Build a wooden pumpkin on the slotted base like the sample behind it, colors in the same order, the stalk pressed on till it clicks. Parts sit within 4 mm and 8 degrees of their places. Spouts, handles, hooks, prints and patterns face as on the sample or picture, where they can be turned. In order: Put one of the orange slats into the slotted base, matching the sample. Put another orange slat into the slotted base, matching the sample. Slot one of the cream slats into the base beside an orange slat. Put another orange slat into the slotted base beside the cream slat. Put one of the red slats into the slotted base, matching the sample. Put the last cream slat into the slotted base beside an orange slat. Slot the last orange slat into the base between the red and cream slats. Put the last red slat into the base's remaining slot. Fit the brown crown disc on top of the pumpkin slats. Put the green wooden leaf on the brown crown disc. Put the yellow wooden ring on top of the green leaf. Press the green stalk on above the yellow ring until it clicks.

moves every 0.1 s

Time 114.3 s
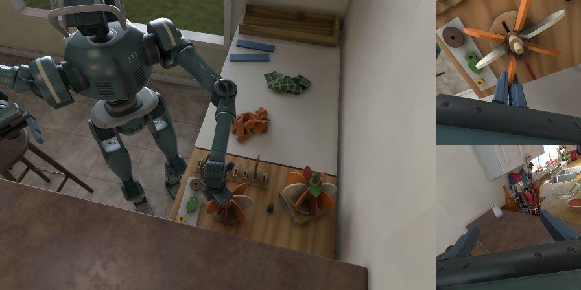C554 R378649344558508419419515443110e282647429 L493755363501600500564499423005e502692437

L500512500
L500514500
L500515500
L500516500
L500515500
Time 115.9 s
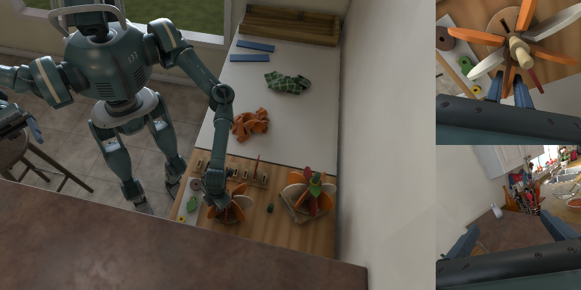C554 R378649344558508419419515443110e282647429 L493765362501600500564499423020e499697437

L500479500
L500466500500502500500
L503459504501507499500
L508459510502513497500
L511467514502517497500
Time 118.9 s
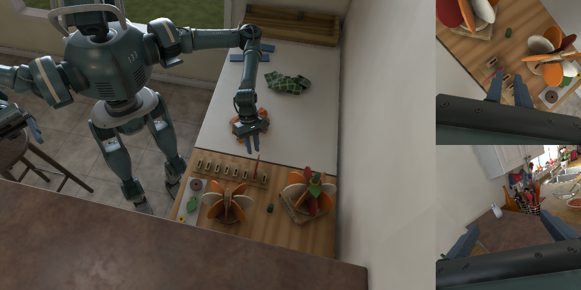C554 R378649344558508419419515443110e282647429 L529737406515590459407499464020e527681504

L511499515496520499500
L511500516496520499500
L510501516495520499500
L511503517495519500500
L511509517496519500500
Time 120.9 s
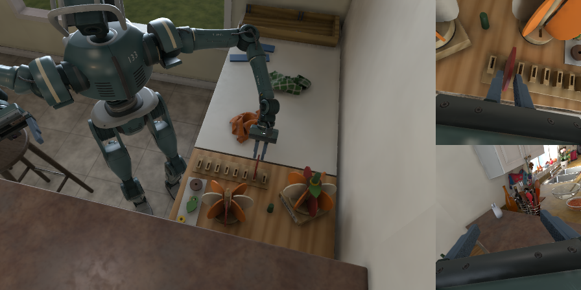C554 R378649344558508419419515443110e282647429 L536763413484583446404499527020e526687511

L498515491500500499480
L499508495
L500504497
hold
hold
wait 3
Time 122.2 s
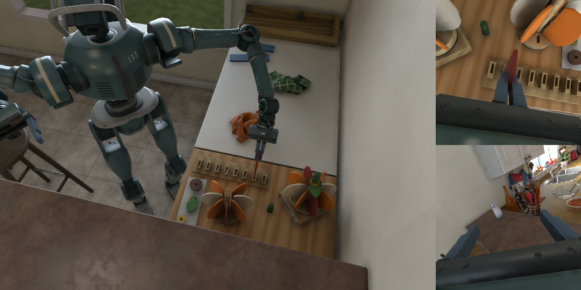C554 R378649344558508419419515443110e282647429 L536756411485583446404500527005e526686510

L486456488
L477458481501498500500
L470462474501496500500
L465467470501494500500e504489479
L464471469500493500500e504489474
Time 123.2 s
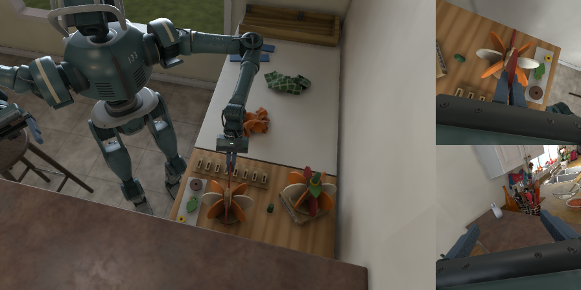C554 R378649344558508419419515443110e282647429 L506743386493584445401499511005e528681489

L497546498500499500500
L500534501
L500521501
L500509500
hold
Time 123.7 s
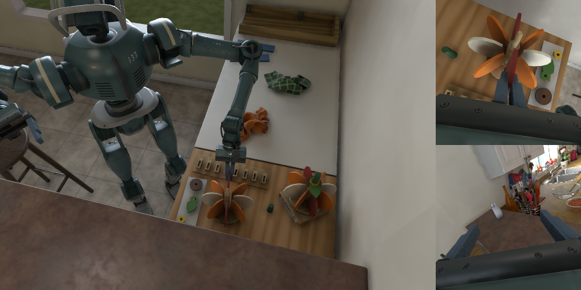C554 R378649344558508419419515443110e282647429 L506756386494583445401499510005e527687486

hold
L500504500
L500509500
L500514500499500500500
L501515500
L501516500
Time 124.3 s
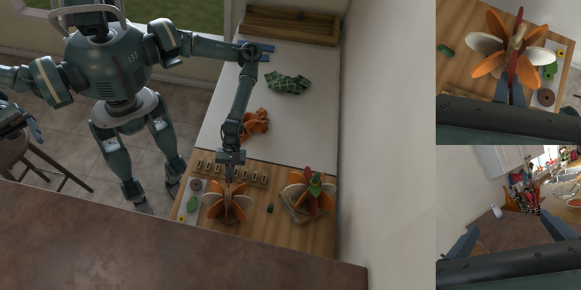C554 R378649344558508419419515443110e282647429 L506761386494583445401499510005e527690486

L500515500e499503495
L500513500
L500510500
L500506501
hold
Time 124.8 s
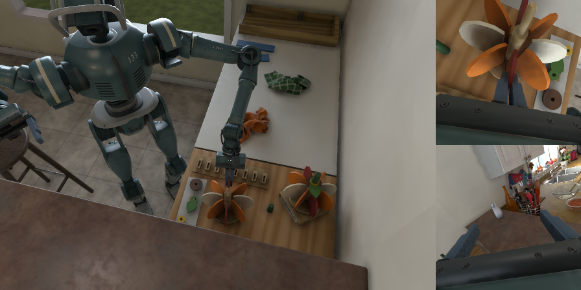C554 R378649344558508419419515443110e282647429 L506767386494583445401499510005e526692484

L500500500
hold
L500500500500500500515
hold
hold
hold
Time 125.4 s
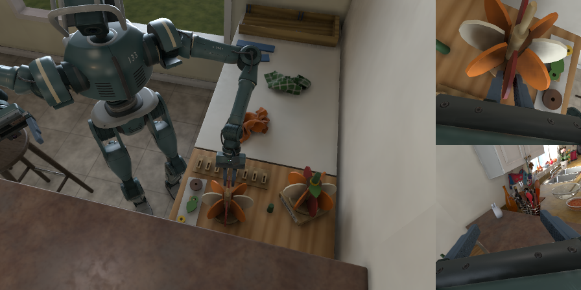C554 R378649344558508419419515443110e282647429 L506767386494583444401499510020e526692484

L500499500
L500494502
L500487505500500500540
L499475508500500500540
L494466512500501500540
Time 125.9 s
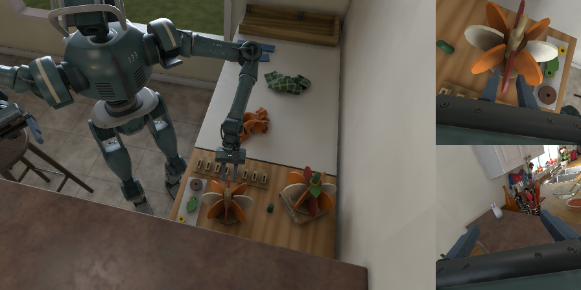C554 R378649344558508419419515443110e282647429 L505759389494583444401499510035e527689487

L476472517497505501540
L459488522494509501535
L450503524491511502500
L450513523491512502500e498512516
L456526521491512503500e497516510
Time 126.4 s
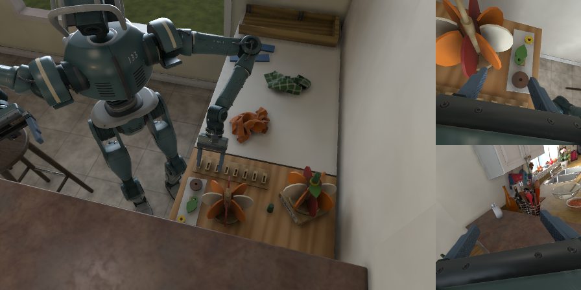C554 R378648344558508419419515443110e282647429 L483757400481575436404500527075e527690498

L464537517492511503500
L476544510495508502500
L488542503
L494531497
L496517493
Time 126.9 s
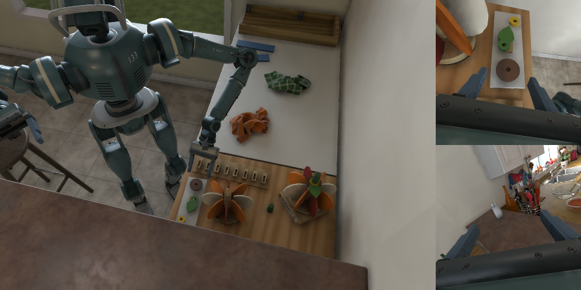C554 R378649344558508419419515443110e282647429 L474776403474570434407499536075e524703497

L498507494500500500500
hold
hold
hold
L499503497
L498507494e496510497
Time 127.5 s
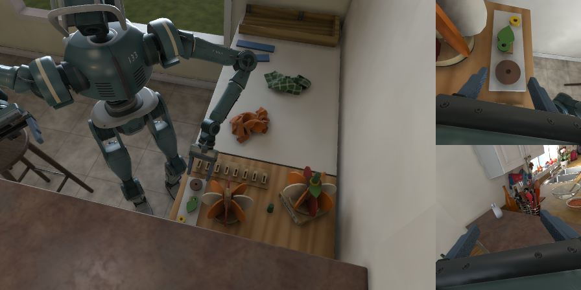C554 R378649344558508419419515443110e282647429 L473778401474570434407499536075e524705495

L496512489e494516494
L494515487
L495513489
L497508493499500500460
L499504496499500500460
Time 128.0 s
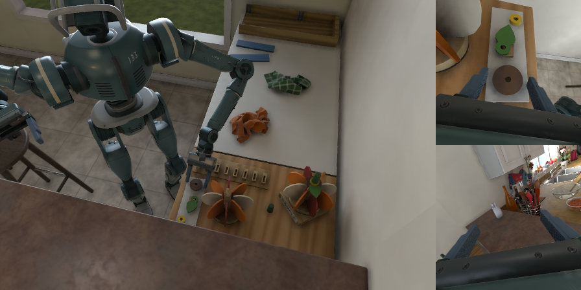C554 R378649344558508419419515443110e282647429 L471784396474570433407499536067e521712491

L499502498500500500460
L500501499500500500460
L500500500500500500460
L500500500500500500490
L500500500500500500490
L500500500500500500490
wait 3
L500495500
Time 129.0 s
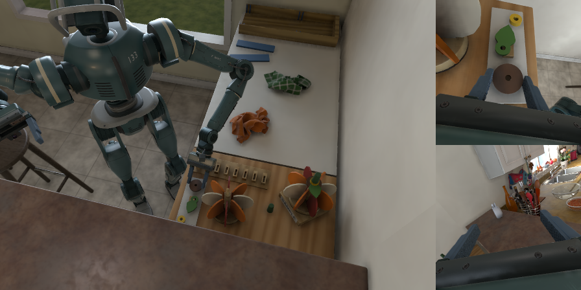C554 R378649344558508419419515443110e282647429 L471784395473570433407499536054e521712490

L500488500
L500477499
L502467498500499500500
L505458496500494500500e507482504
L508452494500490500500e506483504
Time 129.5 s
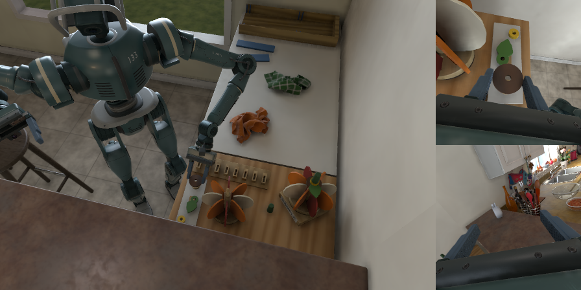C554 R378649344558508419419515443110e282647429 L472771395476570433406499533054e523706492

L514451490500487500500e505484501
L519453485500486500500
L524457481500485500500
L528461478500485500500
L532465475500485500500
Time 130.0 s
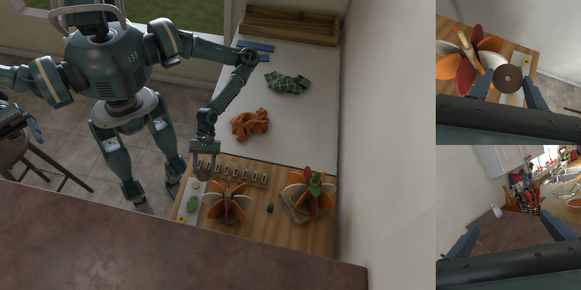C554 R378649344558508419419515443110e282647429 L483747387494570429400499508054e525699490

L535469473500486500500
L536474471500491500500e501487483
L536480471500495500500e501487485
L531495475e499494486
L524509481499499499500
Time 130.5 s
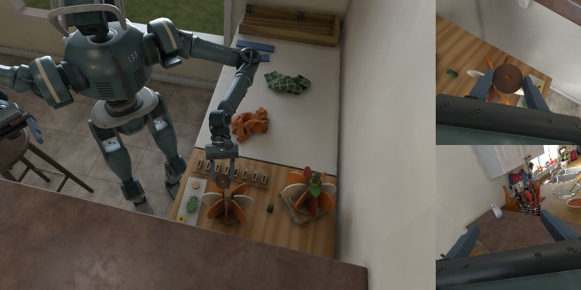C554 R378649344558508419419515443110e282647429 L501736372504571429400499493054e526693482

L513515490
L504514497
L500508500500500500500
hold
hold
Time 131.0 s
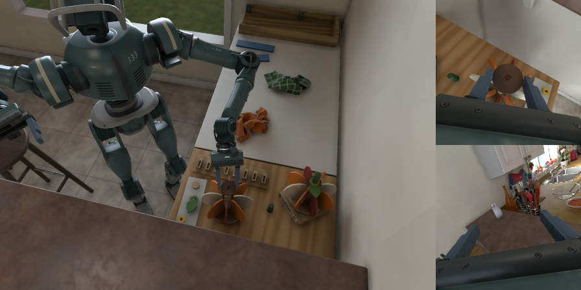C554 R378649344558508419419515443110e282647429 L504741370505570429400499493054e525696481

L499503502
L499507503
L500510503501500501500
L500511502
L500514501
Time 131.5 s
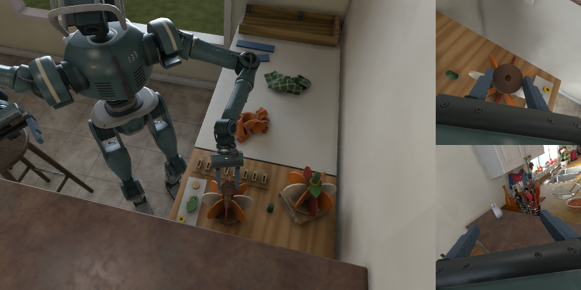C554 R378649344558508419419515443110e282647429 L504744371504571429400498493054e525697481

L500516500
L500517500
L500516500
L500513500
L500509500
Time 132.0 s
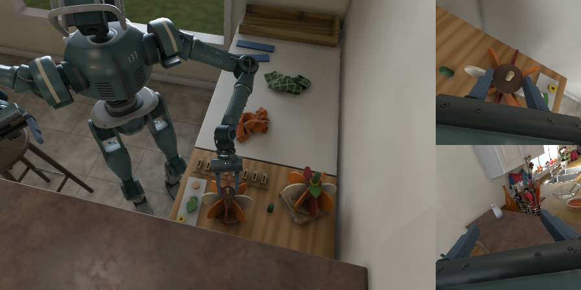C554 R378649344558508419419515443110e282647429 L504753371504571429400498493054e524701481

L500504500
hold
hold
L500501501500500500513
hold
